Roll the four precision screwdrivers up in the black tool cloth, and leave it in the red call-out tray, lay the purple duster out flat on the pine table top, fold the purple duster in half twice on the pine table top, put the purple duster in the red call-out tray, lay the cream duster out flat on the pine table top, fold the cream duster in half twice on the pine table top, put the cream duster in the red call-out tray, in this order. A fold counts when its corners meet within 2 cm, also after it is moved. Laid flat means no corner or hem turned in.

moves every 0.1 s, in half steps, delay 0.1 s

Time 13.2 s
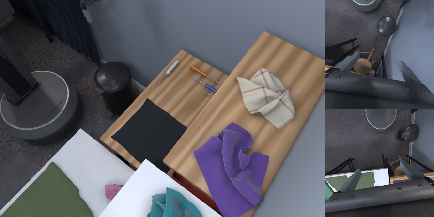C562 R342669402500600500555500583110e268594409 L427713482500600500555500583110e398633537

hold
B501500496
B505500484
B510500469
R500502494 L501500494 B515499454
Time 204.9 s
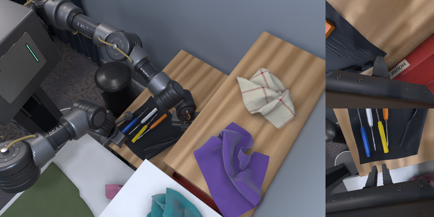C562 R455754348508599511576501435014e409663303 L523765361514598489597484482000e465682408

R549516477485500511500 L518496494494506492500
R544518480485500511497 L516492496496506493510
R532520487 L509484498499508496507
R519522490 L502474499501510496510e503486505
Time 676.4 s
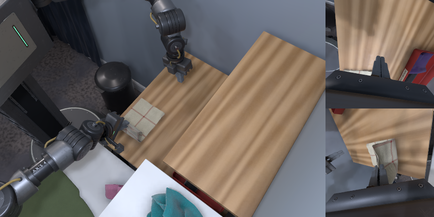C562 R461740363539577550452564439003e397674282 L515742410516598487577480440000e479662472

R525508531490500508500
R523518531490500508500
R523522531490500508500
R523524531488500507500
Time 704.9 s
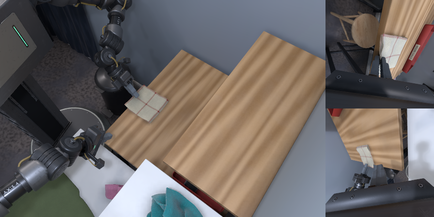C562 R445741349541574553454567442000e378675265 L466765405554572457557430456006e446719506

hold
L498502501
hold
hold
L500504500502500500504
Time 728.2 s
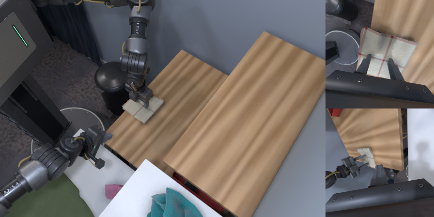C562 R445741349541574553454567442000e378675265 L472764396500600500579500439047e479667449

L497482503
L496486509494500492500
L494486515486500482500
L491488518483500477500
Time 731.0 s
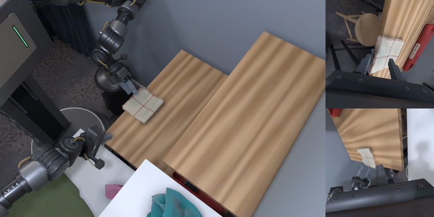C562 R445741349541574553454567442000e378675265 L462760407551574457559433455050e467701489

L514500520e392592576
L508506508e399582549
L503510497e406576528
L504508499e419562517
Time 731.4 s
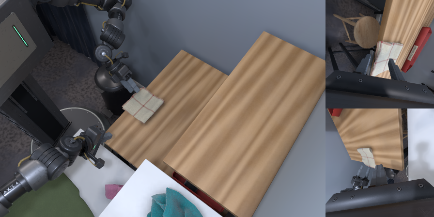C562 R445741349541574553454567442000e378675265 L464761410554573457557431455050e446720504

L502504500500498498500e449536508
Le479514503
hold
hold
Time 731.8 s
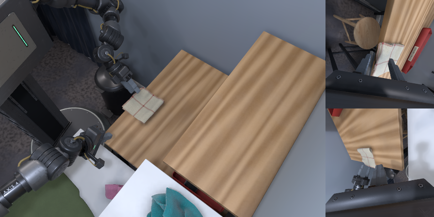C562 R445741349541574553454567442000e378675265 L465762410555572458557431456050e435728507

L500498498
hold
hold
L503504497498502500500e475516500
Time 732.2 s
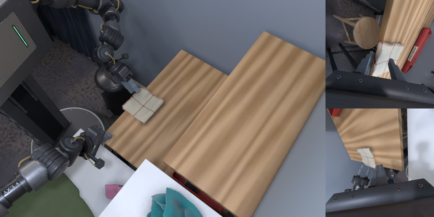C562 R445741349541574553454567442000e378675265 L465762410555572458557431456050e435728506

L508506494498502500504e463528501
L508510494e462528496
L508506492500502500505e470522495
L508506492e481518493
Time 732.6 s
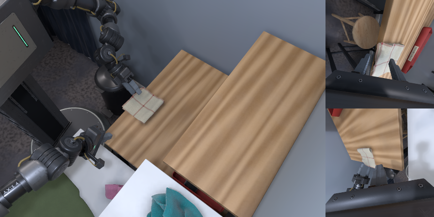C562 R445741349541574553454567442000e378675265 L466764408554572457557431455055e429733506

L511504490e490514491
L511506490e496512493
L510506492e498506493
L508502494e501504494
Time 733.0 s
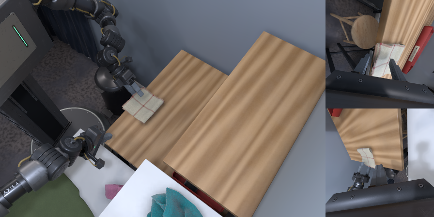C562 R445741349541574553454567442000e378675265 L468765407554572457556431455055e428734505

L508498494e505504495
L508498494e509502496
L505500495e509500496
L505500495e509500496
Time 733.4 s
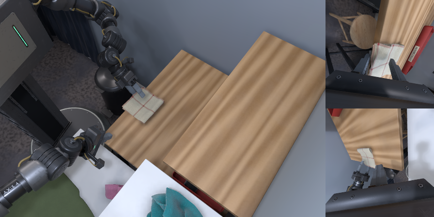C562 R445741349541574553454567442000e378675265 L470765406554572457556430455055e429735503

L505500497e507498498
Le502500499
hold
hold
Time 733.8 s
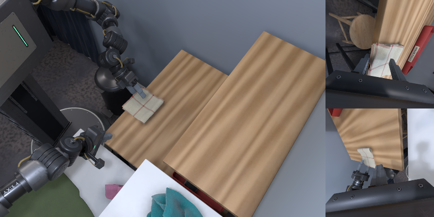C562 R445741349541574553454567442000e378675265 L470765405554572457556431455055e429735502

L500496500
L500492500500498500496
L500492500
L498494500500498498494
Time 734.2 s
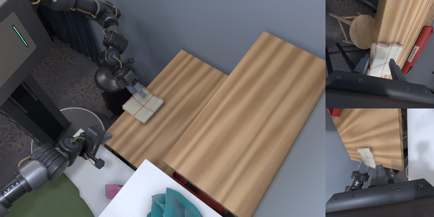C562 R445741349541574553454567442000e378675265 L470764405555572457557430456052e431734501

L498494501500500500494
L495496503
L497496503500500500494
L495500503
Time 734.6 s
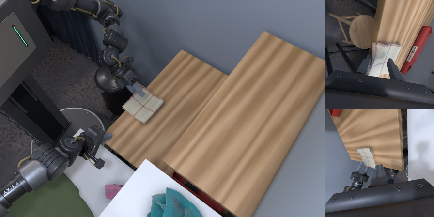C562 R445741349541574553454567442000e378675265 L470763406555572457557430456040e433733501

L497500503500500500494
L498500501
L496500501500500500494
L496502501
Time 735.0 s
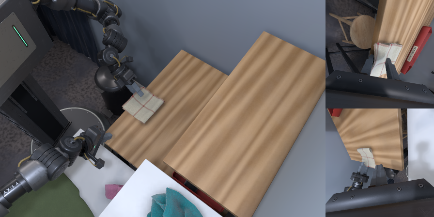C562 R445741349541574553454567442000e378675265 L469763406555572457557430456028e432733502

L495502503500500500494
L497502503
L499500504500500500495
hold
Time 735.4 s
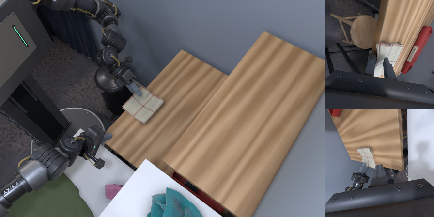C562 R445741349541574553454567442000e378675265 L468764406555572457557430456017e431734503

L500500500
hold
L498500500500500500496
L498500501
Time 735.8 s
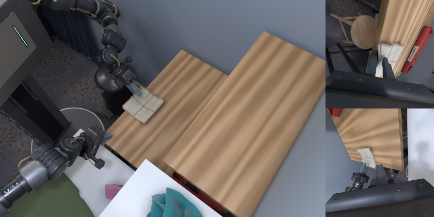C562 R445741349541574553454567442000e378675265 L468764407555572457557431456013e430734503

hold
hold
hold
L500500500500500500496
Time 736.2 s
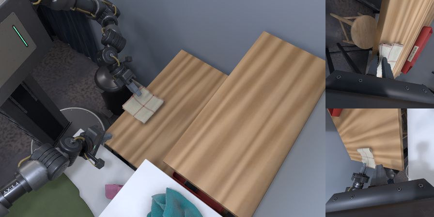C562 R445741349541574553454567442000e378675265 L468764407555572457557430456013e430734503

hold
L500500500500500500497
hold
hold
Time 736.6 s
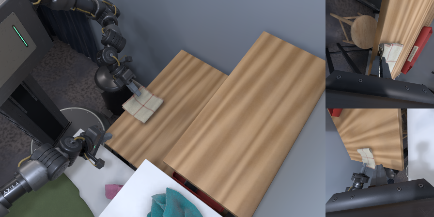C562 R445741349541574553454567442000e378675265 L468764407555572457557430456004e430734503

hold
L500502500500500500497
hold
hold
L500500500500500500504
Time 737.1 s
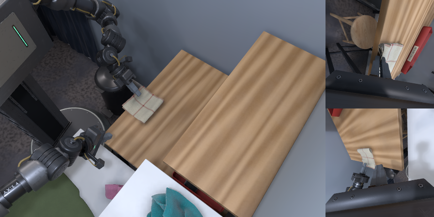C562 R445741349541574553454567442000e378675265 L468764407555572457557430456004e429734503

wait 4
Le507494504
Le518484509
Le526478511
L500498500e529478509
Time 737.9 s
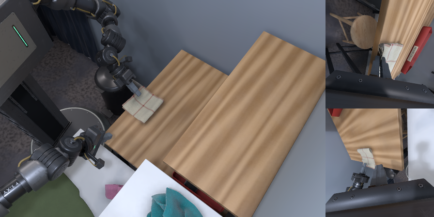C562 R445741349541574553454567442000e378675265 L468764407555572457557430456004e432732504

L500490498499500498500e524480504
L502482499e522486502
L503476497497500497500e521484497
L503474495497500497500e529480493
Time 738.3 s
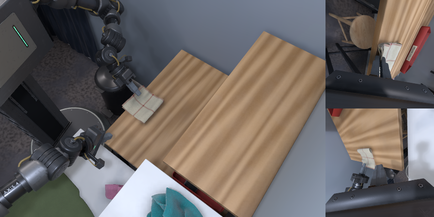C562 R445741349541574553454567442000e378675265 L468762407556571457556429457004e436729505

L503476495497502495500e535474490
L505474495497502495500e533478492
L508472494495500495500e505498495
L509468490494500492500e472522497
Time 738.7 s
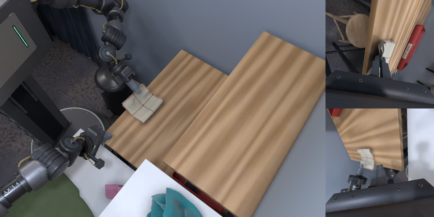C562 R445741349541574553454567442000e378675265 L470756405558568454553426458004e442725503

L509466488494500490500e453540496
L509462488492500490500e449546491
L512460486492500490500e445550482
L513462483492500490500e438558470
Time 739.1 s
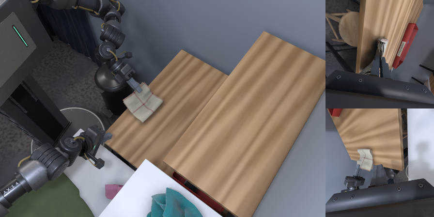C562 R445741349541574553454567442000e378675265 L471751403561563452549422461004e435730503

L513462481492500490500e421570453
L515462481490498489500e405578435
L517462482491498487500e399576419
L517464482493498488500e404568406
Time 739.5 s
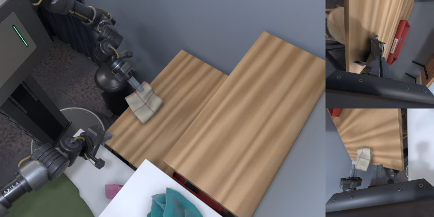C562 R445741349541574553454567442000e378675265 L474744399565556448544417465004e421743494

L517464482493500488500e409556396
L518466480490500489500
L515470481492500490500
L515472481494498490500
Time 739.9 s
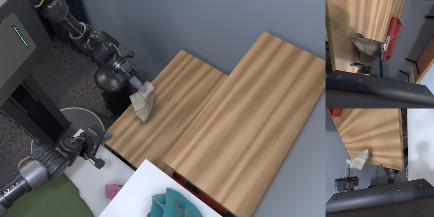C562 R445741349541574553454567442000e378675265 L478736395569547445537412471004e401755471

L515474481494498492500
L514474479494500492500
L514474479494500490500
L514476479492500492500
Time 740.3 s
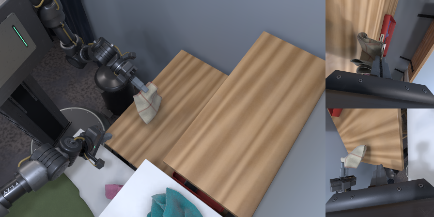C562 R445741349541574553454567442000e378675265 L480732391572542444533409474004e395757459

L514478479494500492500
L514478479494500492500
L514480479496500493500
L511482480495500495500e491494461
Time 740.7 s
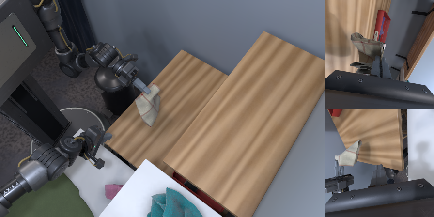C562 R445741349541574553454567442000e378675265 L483728387573535442528406478004e390756445

L507490487e499496481
L503496497e499498496
Le498500500
Le500500502
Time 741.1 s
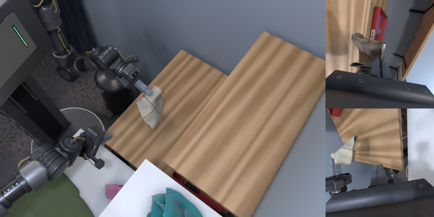C562 R445741349541574553454567442000e378675265 L485725384574533441526405480004e389755440

hold
hold
hold
hold
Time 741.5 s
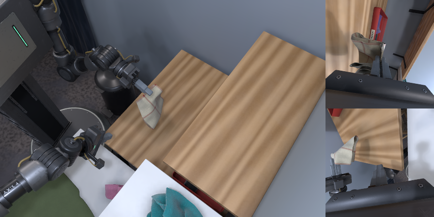C562 R445741349541574553454567442000e378675265 L485725384574533441526405480004e389755440

hold
hold
hold
Le500502500
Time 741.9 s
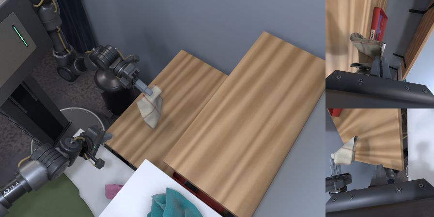C562 R445741349541574553454567442000e378675265 L485725384574533441526405480004e389755440

Le512506526
Le534508562
Le552506587
Le561500592
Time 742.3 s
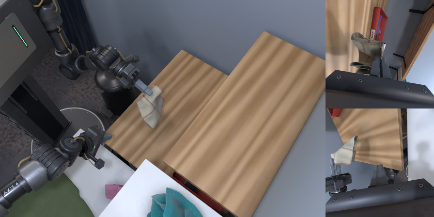C562 R445741349541574553454567442000e378675265 L485725384574533442526406480004e395757450

Le569494588
Le572486582
Le576478575
Le578470567
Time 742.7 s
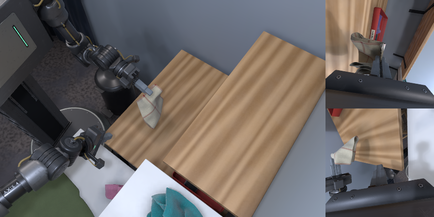C562 R445741349541574553454567442000e378675265 L485725384574533442526405480004e409754467

Le580466557
Le582460552
L499498498e598448554
Le598442545
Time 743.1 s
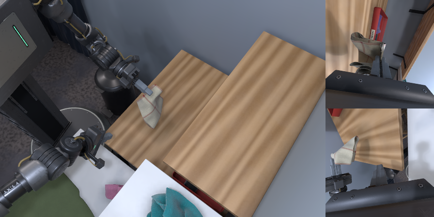C562 R445741349541574553454567442000e378675265 L485725384574532442525405480004e425747478

L500500500500500500500e580448526
Le578446520
Le573446512
Le569444505
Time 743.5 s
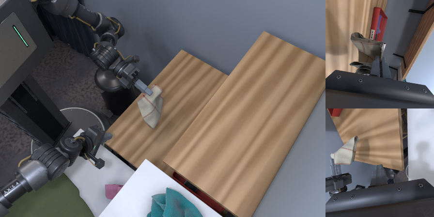C562 R445741349541574553454567442000e378675265 L485725384574532442525405480004e441736483

Le566442498
Le564440493
Le561440487
Le556442481
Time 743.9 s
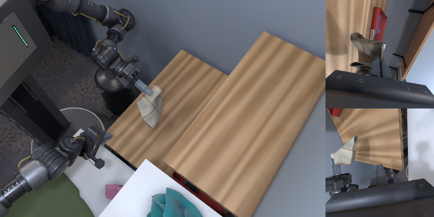C562 R445741349541574553454567442000e378675265 L485725384574532442525405480004e454724482

Le553442476
Le549442471
L500500500
Le513484489
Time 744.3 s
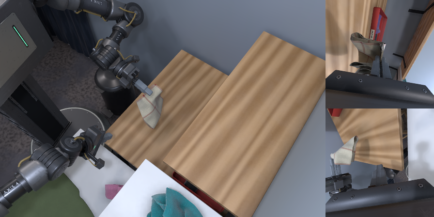C562 R445741349541574553454567442000e378675265 L485725384574532441525405480004e462715478

hold
hold
hold
hold
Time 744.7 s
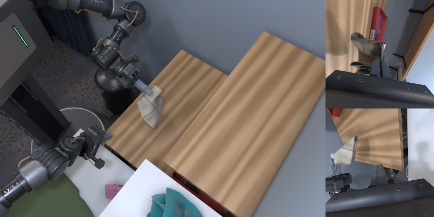C562 R445741349541574553454567442000e378675265 L485725384574533442526405480004e464713477

hold
hold
R514498487492500492500 L511496482e505492495
R529496476486498482500 L520492464e513482491
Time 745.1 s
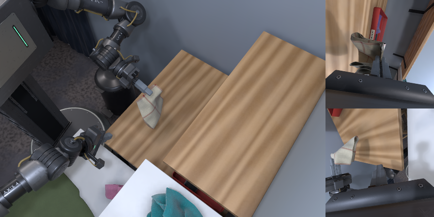C562 R445741349542574553455567441000e378675265 L485725384574533442526405480004e464713477

R537494468481496477500 L526490453
R537496468481496477500 L526490453
R537494468483496477500 L524490454499500498500
R535494470483496477500 L523490456
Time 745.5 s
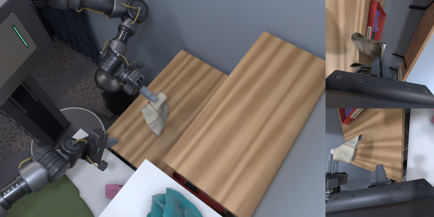C562 R453740342553573544468565431000e377674265 L491723373575532442525405480004e468706473

R535494470484496475500e495496497 L524490454
R535494468482496475500e493502496 L526488455
R535494468483496477500e494506499 L523494458498502500500
R535494468483496477500 L523494458
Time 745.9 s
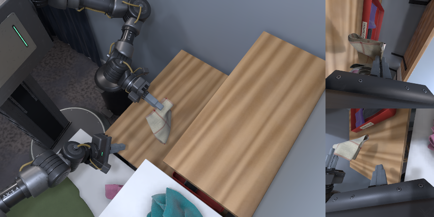C562 R460739336564568537481560422000e376675264 L496721364575531442524405481004e470703470

R537494468483496477500 L521496458
R536494470481496477500 L521496458499500498500
R536494470482496475500 L522498460
R535494470484496475500 L522496460e502498468
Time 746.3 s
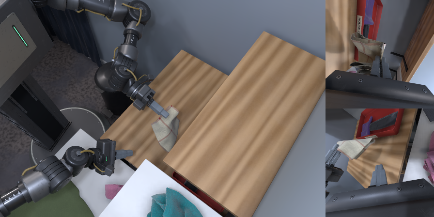C562 R468738329573561531493552415000e375677264 L501721356575529441523404482004e470704464

R535494470483496477500 L522496460499500498500
R535492468483496477500 L521496458
R535494470484496475500 L523498458
R532496471483496477500 L522496462498500500500
